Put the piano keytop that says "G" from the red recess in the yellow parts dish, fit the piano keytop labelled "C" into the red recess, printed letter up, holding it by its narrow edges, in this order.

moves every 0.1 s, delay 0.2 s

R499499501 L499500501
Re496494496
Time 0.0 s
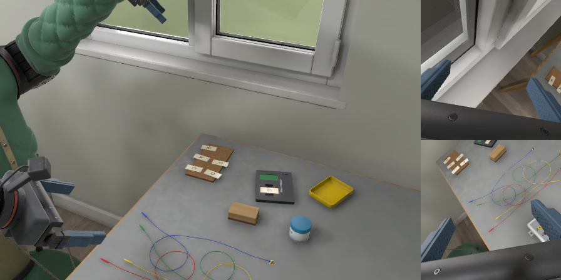C533 R452613370552564557562518423110e350666290 L464591576566575508514498401110e466521459

Re487481487
Re482472482
Re480468481
R499498501e481469483
Re482468484 L500499501
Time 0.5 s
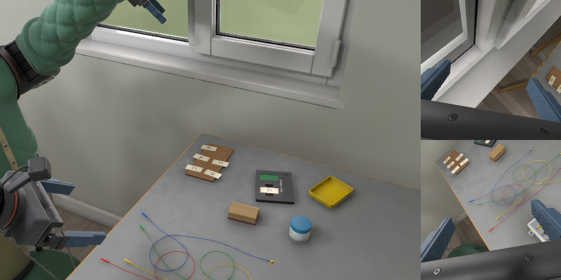C533 R452613370552564557562518423110e345659286 L464591576566575508514498401110e466521459

Re484470487
Re485470488
Re486470489
Re488471491
Re489471492
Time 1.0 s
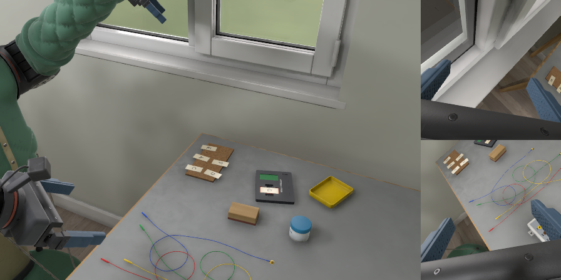C533 R452613370552564557562518423110e335642277 L464590576566575508514498401110e466521458

Re489472493
Re490474494
Re491474495
Re493474496
Re492474496
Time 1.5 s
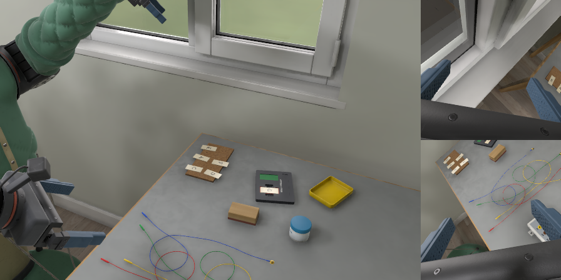C533 R452613370552564557562518423110e329626273 L464590576566575508514498401110e466521458

Re494476497
Re495477498
Re494476498
Re496476499
Re496477499
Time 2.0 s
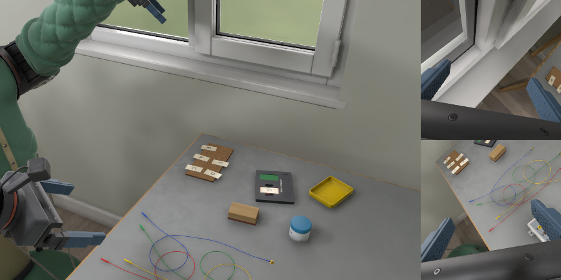C533 R452613370552564557562518423110e324612271 L464590576566575508514498401110e466521458

Re496480500
Re496476500
Re498479501
Re498478501
Re500480502
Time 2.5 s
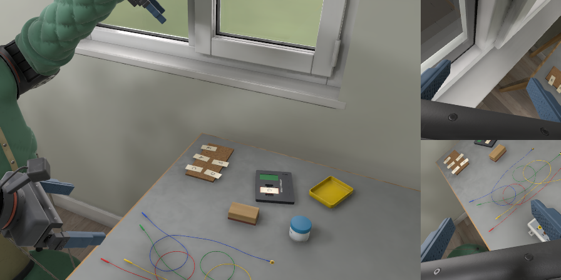C533 R452613370552564557562518423110e320599270 L464591576566575508514498401110e466521458

Re501484502
hold
hold
hold
R504501505500501500500
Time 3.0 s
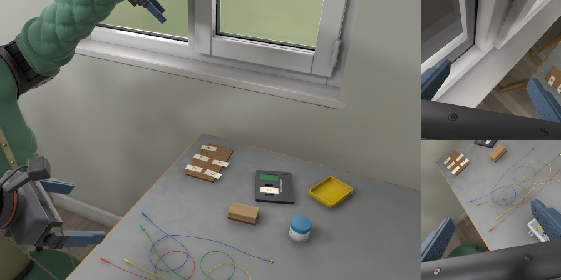C533 R452613370552564557562518423110e318590271 L464590576566575508514498401110e466521458

R509503509499503500500
R517506515498504500500
R523508521498506500500
R531511527498508500500 L500500502
R535513531498510499500e553485510
R539515534497511499500
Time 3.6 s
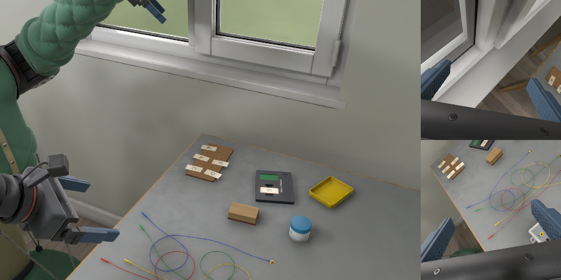C533 R457615374554565554558517421110e327588272 L464590576566575508514498401110e466521458

R541516535497511500500
R541516534497511500500
R541516534497511499500e566497524
R540516534497512499500
R540515535497512499500
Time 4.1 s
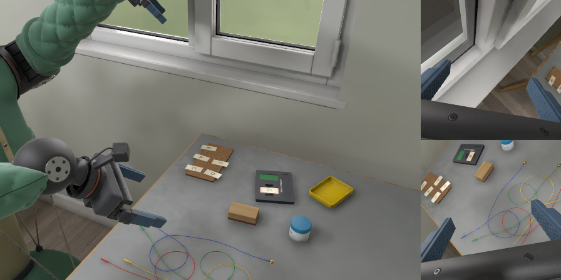C533 R479624391563567539542513410110e357582279 L464591576566575508514498401110e466521458

R541516535497511499500e564509532
R541516534497511500500e562508536
R540516533497511500500e559508539
R540516533497512499460e556512540
R540515533497512499460e554511543
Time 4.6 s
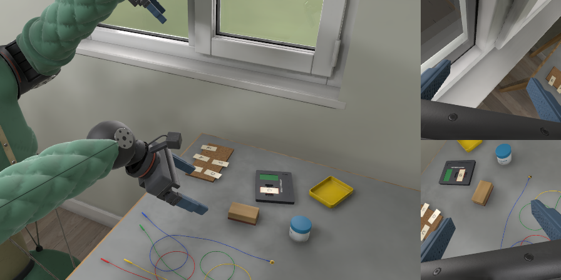C533 R498632407569568524525509404110e389583295 L464591577566575508514498401110e466521459

R539515533497511499460e551511546
R540516533497511500460e549510549
R539517531497511500473e545512550
R538518531498510499500e541516549
R537520531498508499500e537520548
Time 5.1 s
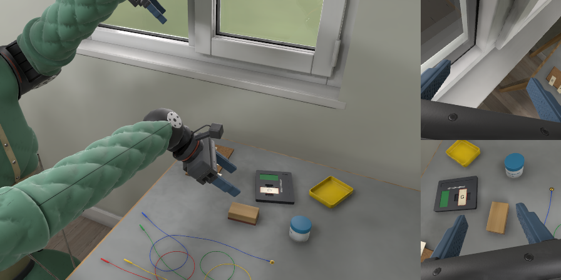C533 R519641425572569507506504400071e415586318 L464591577566575508514498401110e466521459

R531521526498506499500e530520542
R526521521499504500500e523518535
R519518515500503500500
R514515512
R509510508
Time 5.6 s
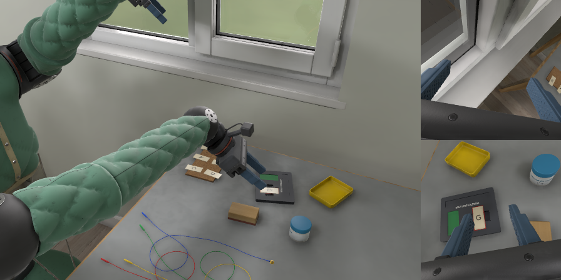C533 R539653441573569493491500400052e432593340 L464591577566575508514498401110e465520458

R506507506
R504504503
R501502502
hold
hold
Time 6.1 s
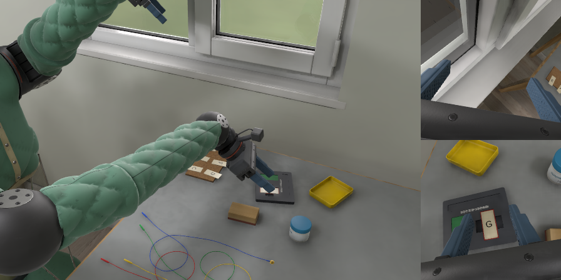C533 R544659446572569493490500401052e435598347 L464591577566575508514498401110e465521458

hold
R499498500
hold
R498497500
hold
L498498500
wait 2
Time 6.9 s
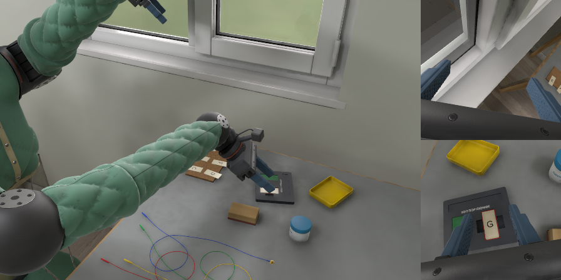C533 R544659446572569493490500401052e435598347 L464591577566575508514498401110e465521458

R499503501499500499473
R500508503
R501510504500499500500
R501509503
R500506501
R499503501500500499500
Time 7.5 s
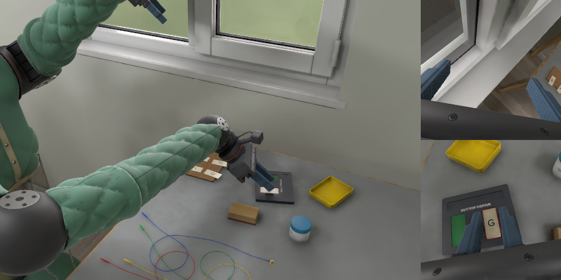C533 R545662447573568493490500400025e436600348 L464591577566575508514498401110e465521458

R499500500
hold
hold
R499500500
R499501501
R499502501
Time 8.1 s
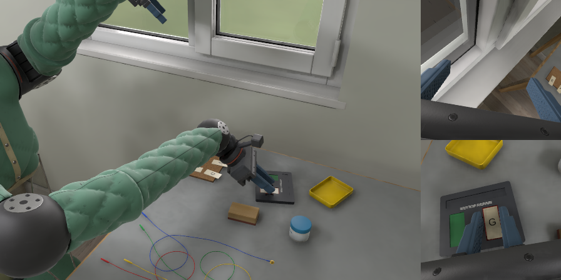C533 R545665448573568493490500400025e436602349 L464591577566575508514498401110e465521458

R499501500
R499501500
R499501500e502503504
R499500500500500500494
hold
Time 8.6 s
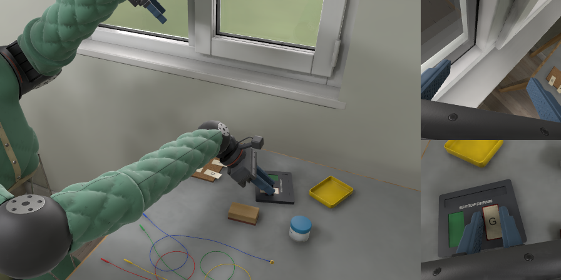C533 R545666448573568493490500400025e437603349 L464591577566575508514498401110e465521458

hold
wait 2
R498500499500500500496
hold
hold
R499500500
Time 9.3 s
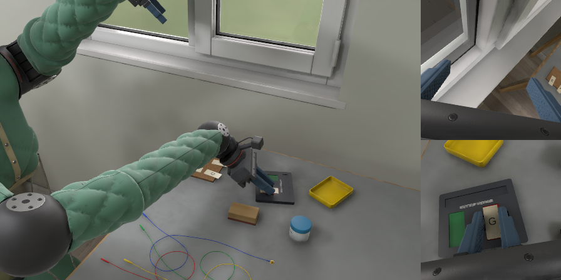C533 R545666448573567493490500400022e437602349 L464591577566575508514498401110e465521458

R499497500
R499492500
R501483500
R504474499
R512470499500499500500
R525469498e506489514
R537476498500498500500e508494519
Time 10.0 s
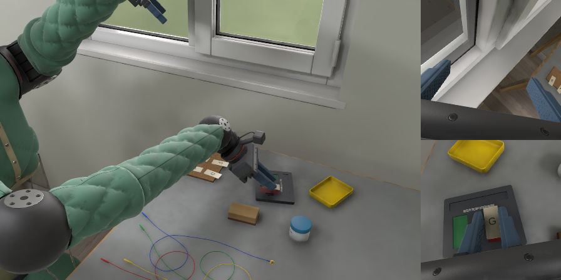C533 R546663448573568493490500400022e437599349 L464591577566575508514498401110e465520458

R546487498500498500500e511503526
R550496497501497500500e513510530
R550499497
R543501497500498499500
R536506498500498499500
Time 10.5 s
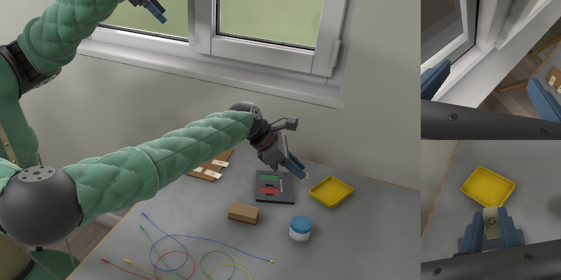C533 R566653448572569495494500400022e440596359 L464591577566575508514498401110e465521458

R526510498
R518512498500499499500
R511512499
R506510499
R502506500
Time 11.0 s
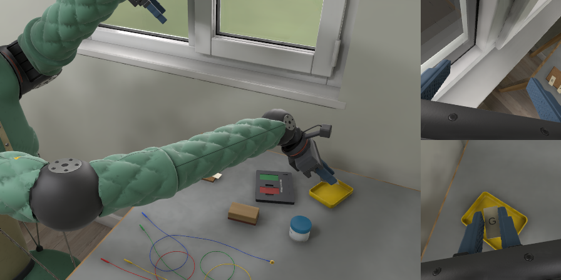C533 R584657447573569497497500400022e444602371 L464591577566575508514498401110e465520458

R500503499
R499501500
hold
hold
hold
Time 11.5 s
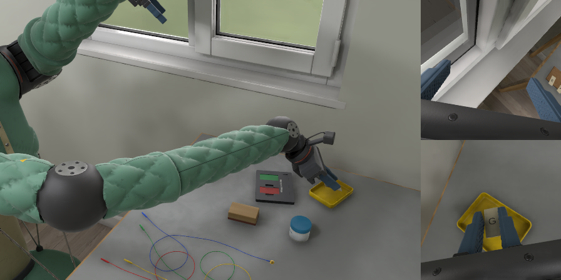C533 R586661447573568498497500400022e445605373 L464591577566575508514498401110e465520458

hold
hold
R498498499
hold
R498498499
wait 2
R498502500
R498506501
R498509502
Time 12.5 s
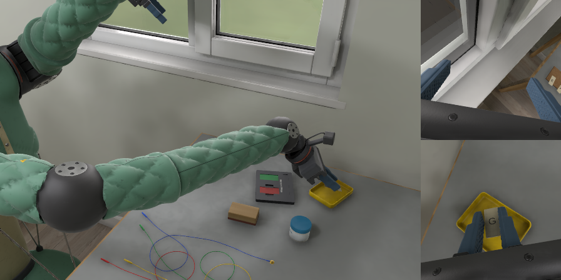C533 R586661446573568498497500400022e445605373 L464591577566575508514498401110e465520458

R498509502
R498508501
R499506500
R499502500
R498501500500500500510
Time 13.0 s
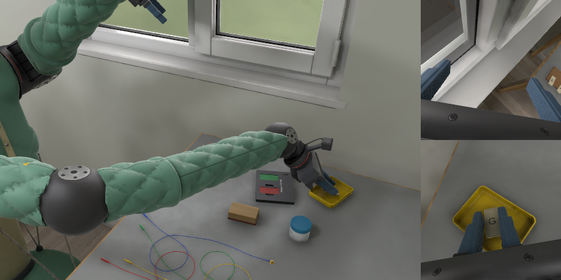C533 R586666447573568498497500400022e445608374 L464591577566575508514498401110e465520458

R498499500500500500507
hold
hold
hold
hold
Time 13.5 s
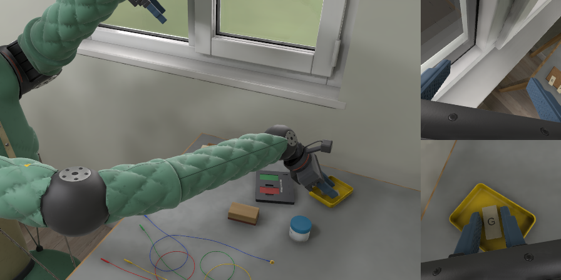C533 R586667447573569498497500400029e445609374 L464591577566575508514498401110e465520458

R498492499
R497485500
R494475501
R487469503500501500500
R474468506500502500500e497482490
R460475511500503500500e495482485
R450483513500505500500e494486483
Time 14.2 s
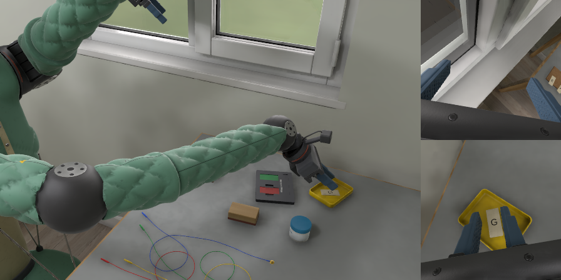C533 R585661448573568497497500400029e445604371 L464591577566575508514498401110e465520458

R445493514500506501514e495491486
R443499515500506501500
R444500516500505501500
R444500515500506501500
R442499515500506501500e498498495
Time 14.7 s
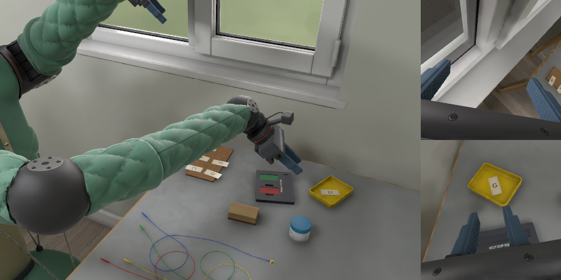C533 R559652454572568491488500401043e441594361 L464591577566575508514498401110e465520458

R442499515500506501500e499497498
R443499515500506502500e500497501
R442500516500506502500e501499503
R442499516500506501500e502501505
R442499515500506501500e502500505
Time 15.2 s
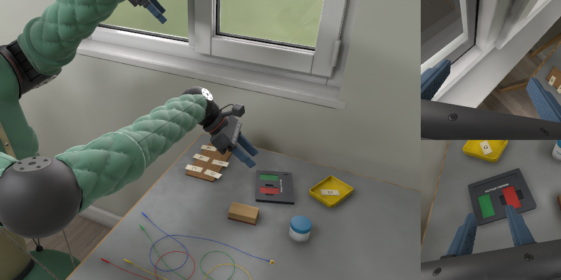C533 R531652461570569485478500402043e439591357 L464591577566575508514498401110e465520458

R445500515500506501500
R450503514500505501500
R457507512500504501500
R468511508500503501500
R477513506
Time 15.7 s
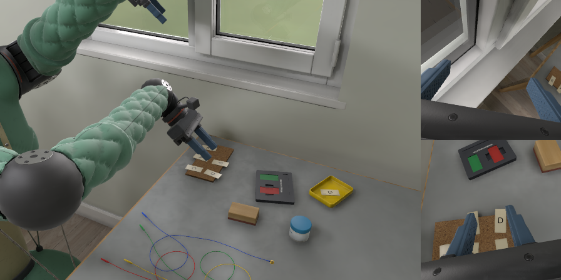C533 R503653469568570478469500405043e440590360 L464591577566575508514498401110e465521458

R485512504
R490511502
R494507501
R497503500500501500500
hold
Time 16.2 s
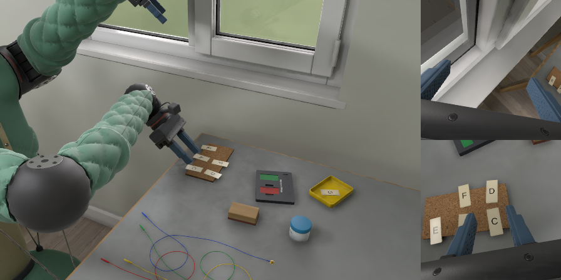C533 R492659471567571476467500406043e441594362 L464591577566575508514498401110e465521458

hold
hold
R501503499500499500485e500502500
R503508499e500503499
R504511498
R504511498
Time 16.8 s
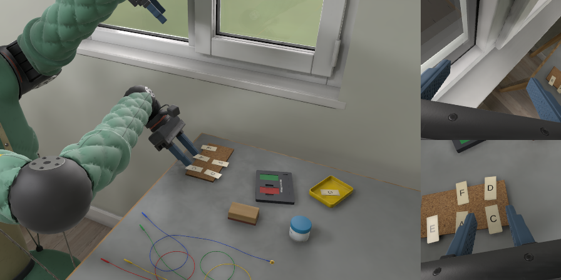C533 R492661471566571476466500406043e442595363 L464591577566575508514498401110e465521458

R503509498
R500506500
R498503500
R498501500
hold
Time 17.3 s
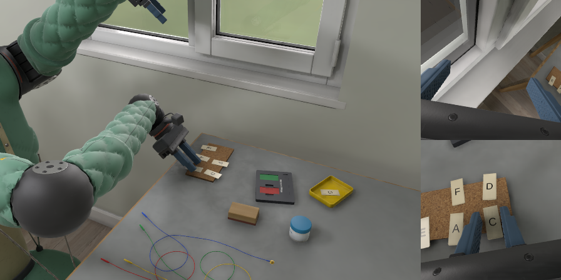C533 R494666471566571476467500406028e442598363 L464591577566575508514498401110e465521458

R499500500500500500491
hold
hold
hold
hold
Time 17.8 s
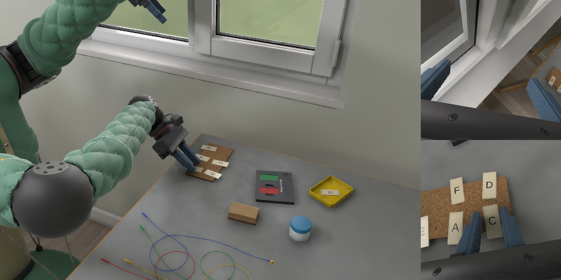C533 R494667471567571476467500406022e442598363 L464591577566575508514498401110e465521458

hold
R499495499500500500496
R500489499
R504479498
R508473495500499500500
R519474489500497500500
R532479483500495499500
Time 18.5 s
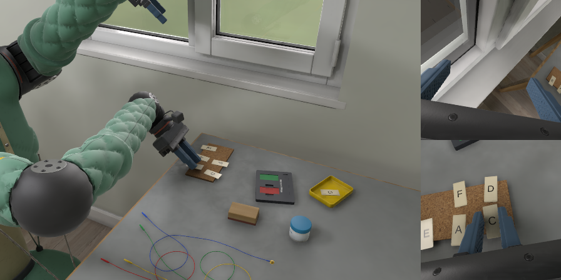C533 R495663471567571476467500406022e442596362 L464591577566575508514498401110e465521458

R542488478500493500500e492495481
R546495477501493500500e493499483
R547497476501493499500e493501483
R546498477500492499500
R546499477500492499500
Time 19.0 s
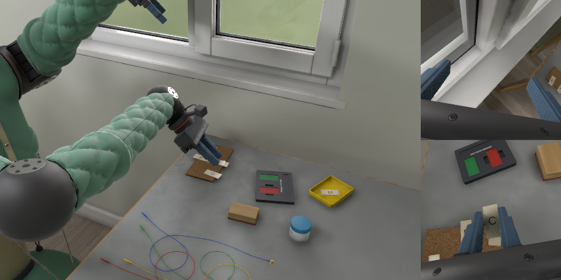C533 R509655463568571481474499403022e438591354 L464591577566575508514498401110e465521458

R542500479500493500500
R536504482500494500500
R530509484500495499500e500511498
R520513489
R513513493
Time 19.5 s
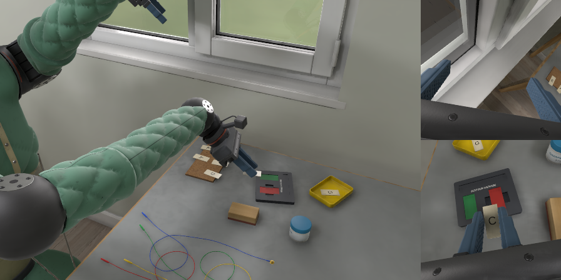C533 R535656452570571491487499401022e436593349 L464591577566575508514498401110e465520458

R507512496500499500500
R504509497
R501505498
R499503499
hold
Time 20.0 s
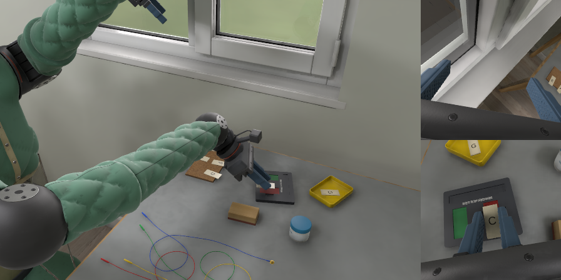C533 R542662448570571493490500400022e436597349 L464591577566575508514498401110e465520458

R499499500
hold
hold
R502500499
R506501499
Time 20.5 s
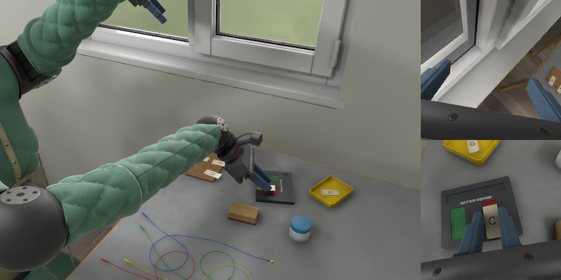C533 R543664448570571493490500400022e436598349 L464591577566575508514498401110e465520458

R506502500
R504502500
R501502500
R499501500
R498500500
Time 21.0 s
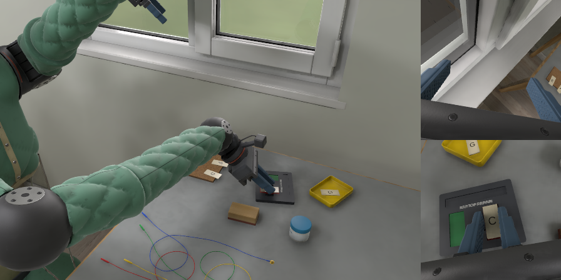C533 R545665448570571493490500400022e437599350 L464591577566575508514498401110e465521458

R499500499
hold
R499499500
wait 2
R498499500500500500510
R498499500500500500504
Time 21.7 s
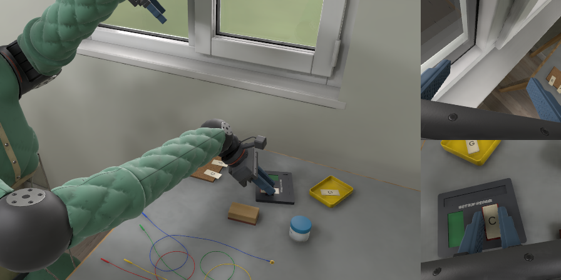C533 R546666448570571493490500400022e437600350 L464591577566575508514498401110e465520458

R499496500
R499491500
R497483499
R492475499e498489497
R483471499e496483494
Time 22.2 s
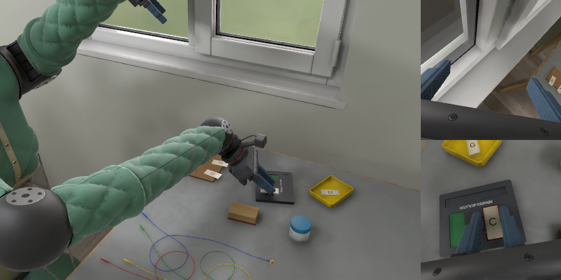C533 R545665448570571493490500400026e437600350 L464591577566575508514498401110e465521458

R473470499
R467472499500500500540
R468475499500500500540
R472479499500500500540
R478485500500500500532
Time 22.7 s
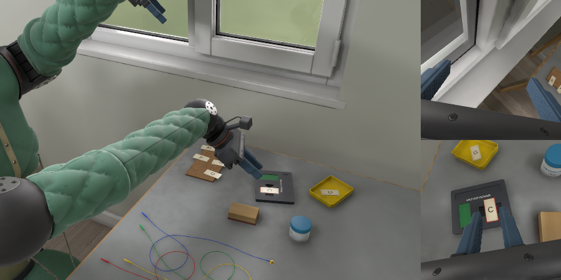C533 R536652448571571493490500400026e434591345 L464591577566575508514498401110e465521458

R483488500
R487490499
R491492499
R494495500
R496497500
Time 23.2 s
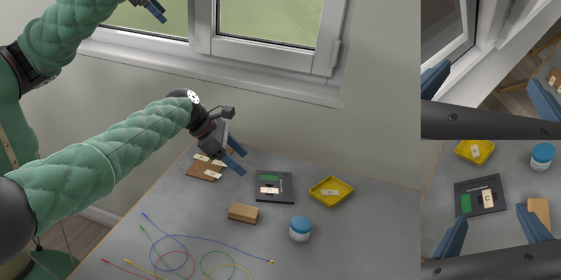C533 R525645447571570493490500400070e431586340 L464591577566575508514498401110e465521458

hold
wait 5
R499498501
hold
hold
hold
